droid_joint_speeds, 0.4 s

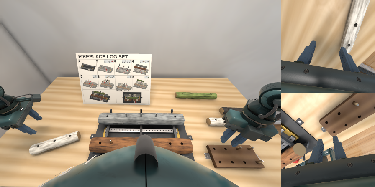R joints 60 88 -69 133 -86 87 -113, 265 -320 127, -18 9 -98, -38 -93 -2, 24. L joints 77 98 -90 114 -94 76 -56, 316 474 101, 1 0 -100, -95 -30 -1, 58. Torso joints 399. Base. Head 2 46. Camera 110 3 528, 70 2 -72, 3 -100 0

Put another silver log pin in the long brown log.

[-0.18, 0.36, -0.10, -0.40, -0.09, -0.25, -1.00, 0.78, 0.00, 0.00, 0.00, 0.00, 0.00, 0.00, 0.00, 0.47, 0.000, 0.000, 0.000, 0.000, 0.00, 0.00]
